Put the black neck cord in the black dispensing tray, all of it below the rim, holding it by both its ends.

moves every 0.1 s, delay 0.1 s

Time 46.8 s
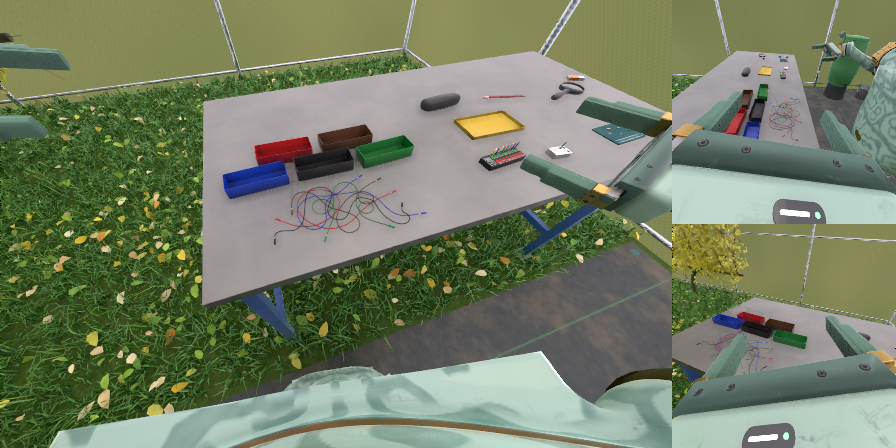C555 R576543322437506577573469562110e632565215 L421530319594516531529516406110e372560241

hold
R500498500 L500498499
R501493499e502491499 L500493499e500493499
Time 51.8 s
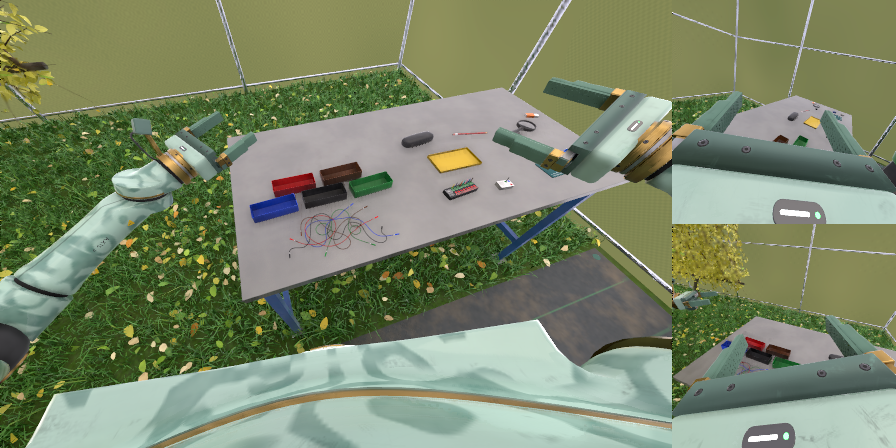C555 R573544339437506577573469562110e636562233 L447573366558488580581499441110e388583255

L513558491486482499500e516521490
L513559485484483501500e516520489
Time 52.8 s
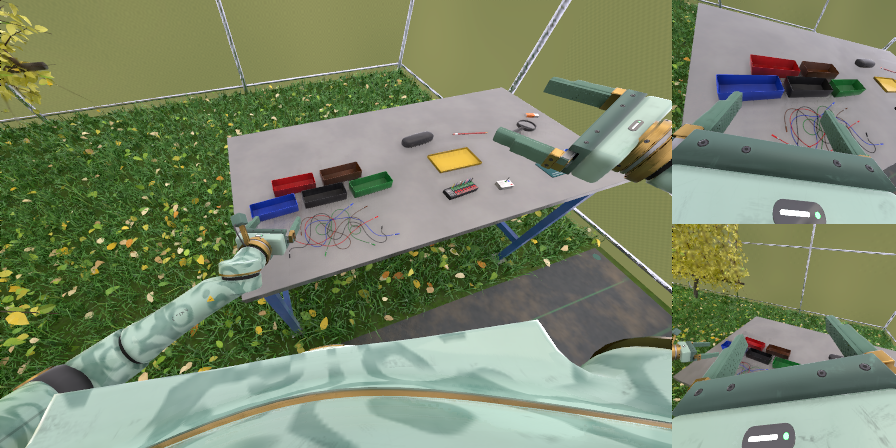C555 R573544339437506577572469562110e636562233 L461630343508543590599491495110e405601244

L506518476491497505500
L505514481493498504500
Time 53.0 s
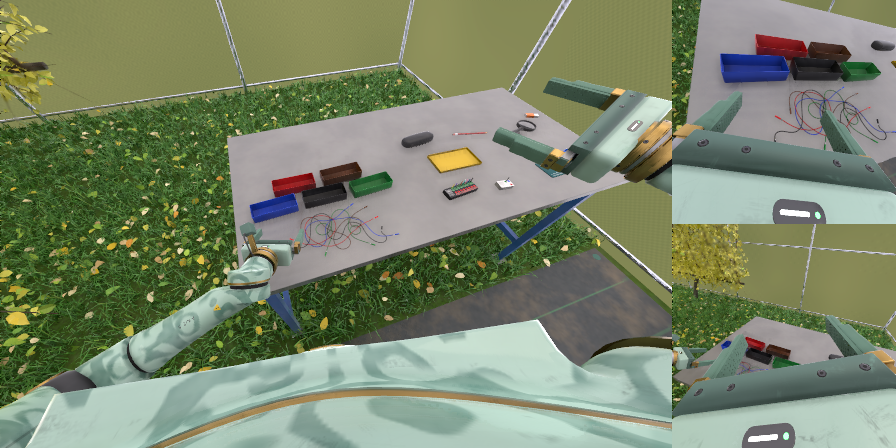C555 R573544339437506577572469562110e636562233 L463636336504551586600495498110e407603242

L503509487495499503500
L501505493
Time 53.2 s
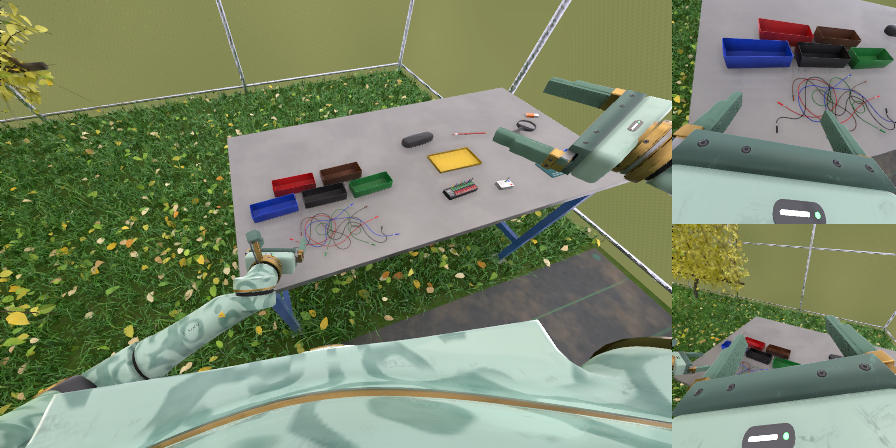C555 R573544339437506577573469562110e636562233 L464639332501556583600499500110e408604240

L501502497499500500500
L500500499499500500500
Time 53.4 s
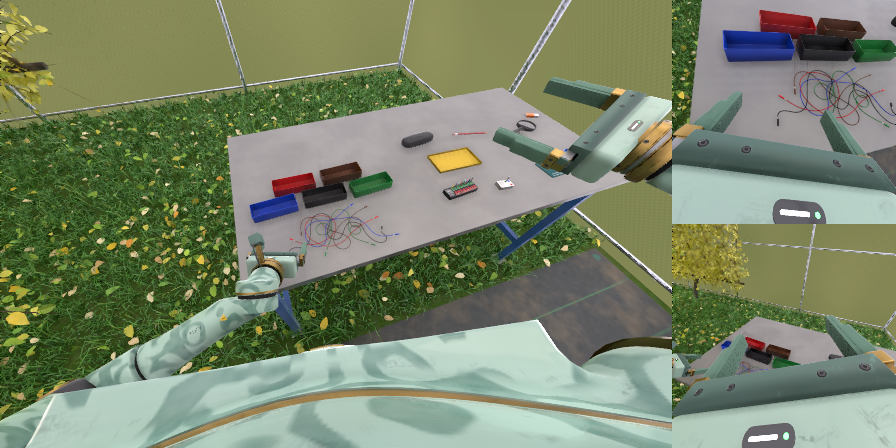C555 R573544339437506577573469562110e636562233 L464640330500558582600500500110e409604240

hold
L500499501
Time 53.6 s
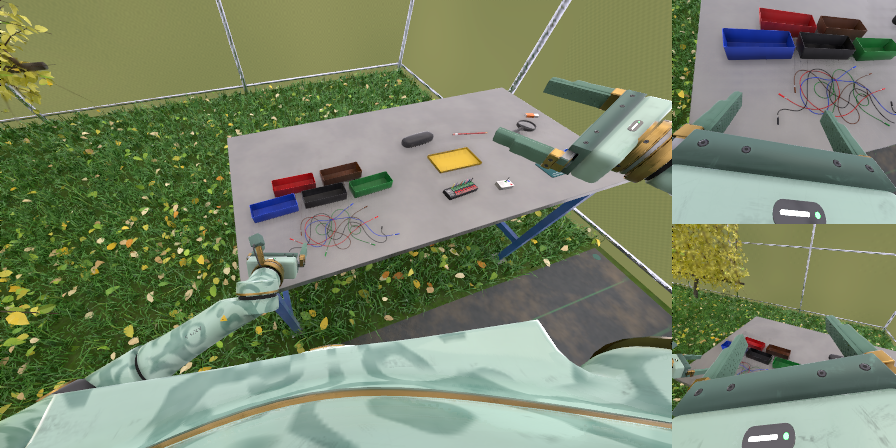C555 R573544339437506577572469562110e636562233 L465640330500558581600500500110e409605240

hold
hold
R502500502501501502500
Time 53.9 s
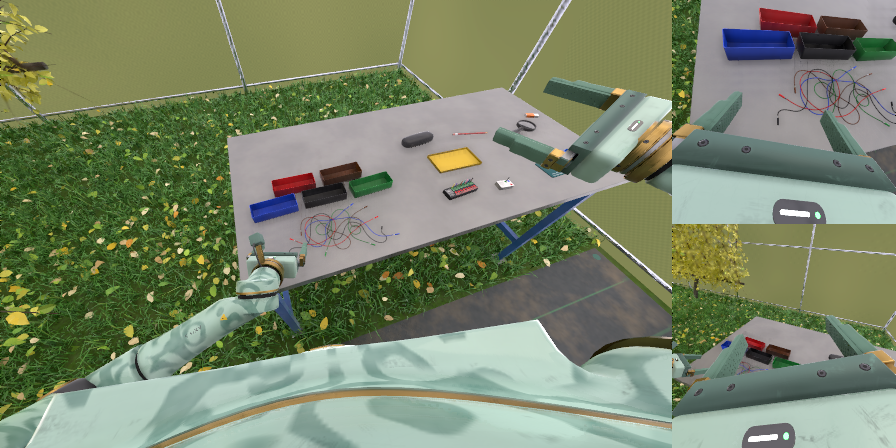C555 R573544339437506577572469562110e636562233 L465640330500559581600500500110e409605240

R504501504502502504500
R507502507503503507500
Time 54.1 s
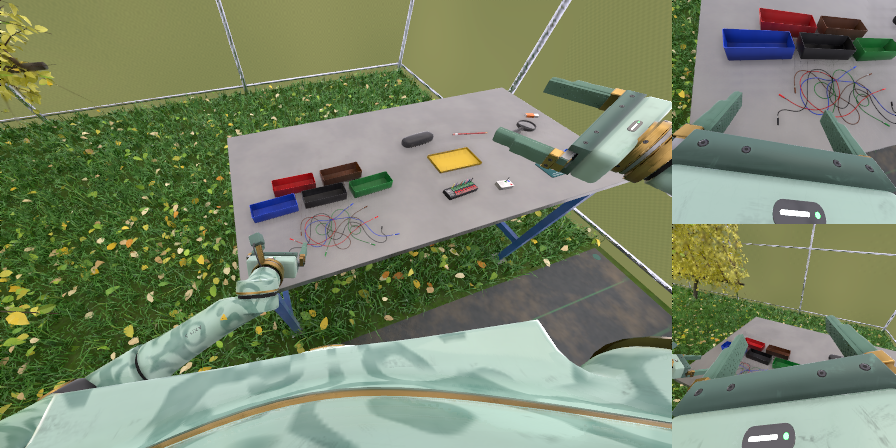C555 R574544339437505578573470561110e636563233 L465640330500559581600500500110e409605240

R510503511504505510500
R514506514504507512500
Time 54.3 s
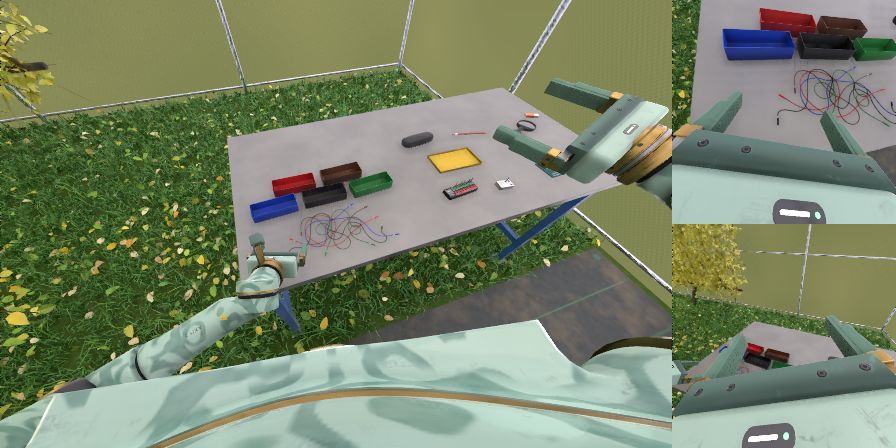C555 R575544341439500579576473559110e635565233 L465640330500559581600500500110e409605240

R516509516504508514500
R517514517504510514500
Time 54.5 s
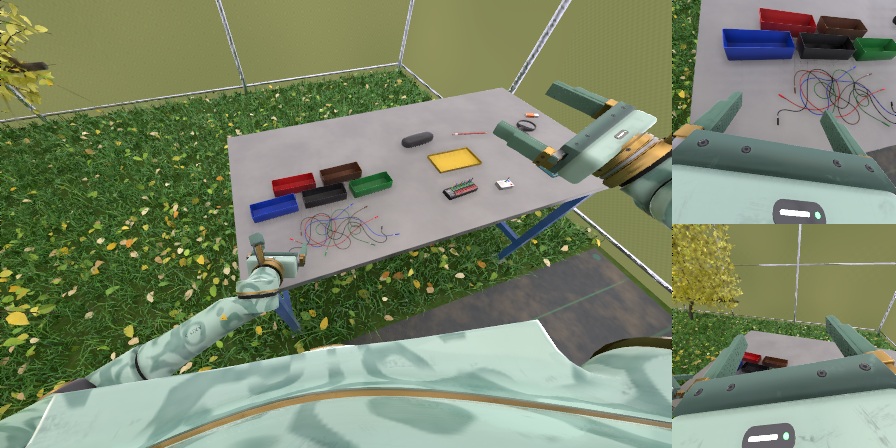C555 R578545344443492582581478554110e633569233 L465640330500559581600500500110e409605240

R516518518503511514500
R515523518501512513500
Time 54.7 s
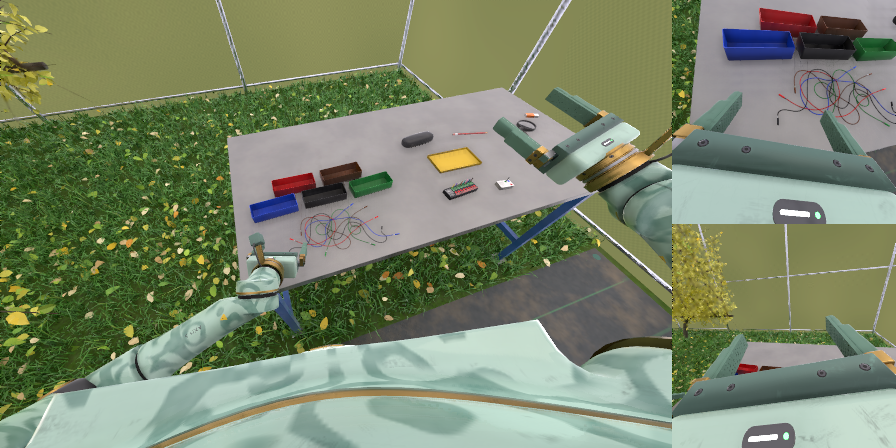C555 R582548348451484586587486548110e630575234 L465640330500559581600500500110e409605240

R514528518499513512500
R512534518497513511500
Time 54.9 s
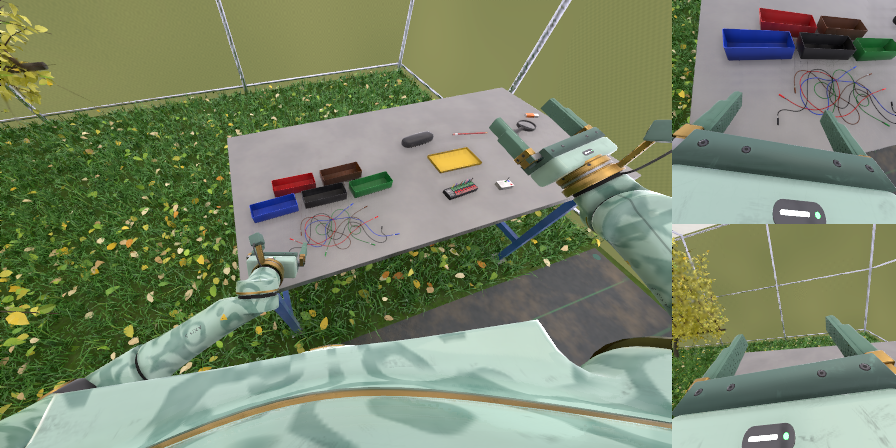C555 R585553352461478589592496539110e629578235 L465640330500559581600500500110e409605240

R508540518495513510500
R503544517493513508500
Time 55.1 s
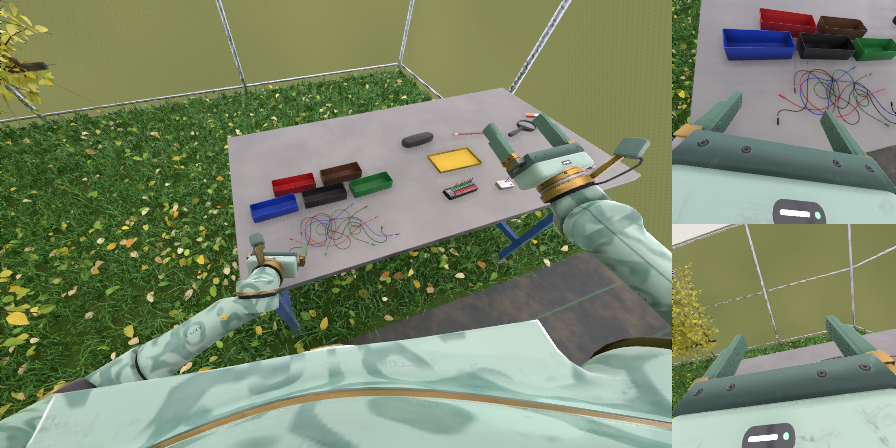C555 R588561357472477593595505530110e631575239 L465640330500559581600500500110e409605240

R498547515491512507500
R492549513489511506500
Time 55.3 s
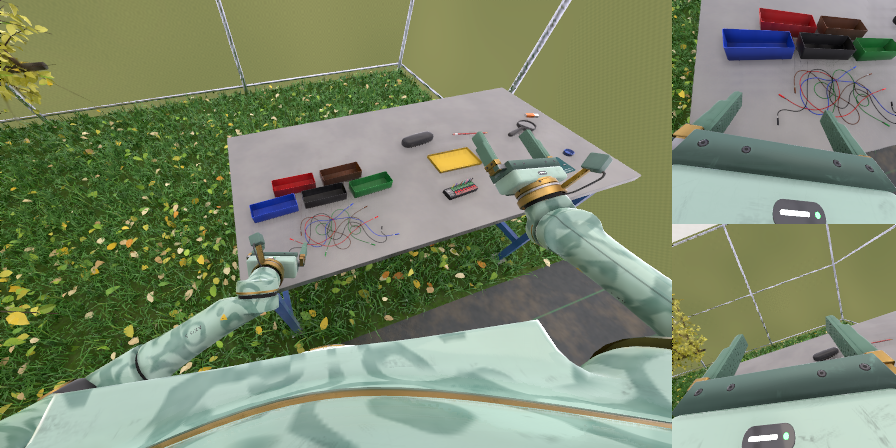C555 R588570361482480596597512520110e630576243 L465640330500559581600500500110e409605240

R487550511488509504485
R482549509487507503500
